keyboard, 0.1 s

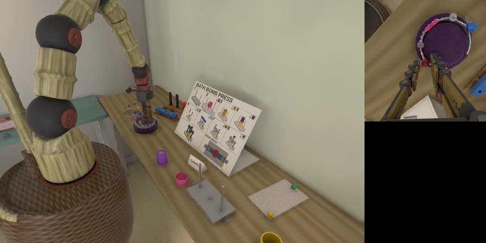R -211 600 1079, 1 100 2, 13 -2 99, 23. Base. Camera 687, -2 50 87, 100 3 0

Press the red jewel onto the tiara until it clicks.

> z8
